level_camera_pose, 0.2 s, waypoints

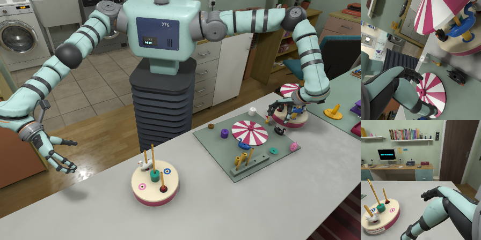R -311 510 421, 68 70 23, 30 2 -95, 81, tips 13 -10 103, 18 89 104, 3 90 105. L 439 588 714, -21 95 -24, 44 -13 -89, 64, tips 13 -1 104, 20 -77 106, 6 -77 106. Base. Camera 711, 2 65 76, 100 -2 0
R422628355568570523530502405081t500500500i500500500m500500500 L610647429479595476544487411064t500500500i500500500m500500500 B500500500

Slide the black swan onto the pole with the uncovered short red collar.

L619652433481596478543488411064
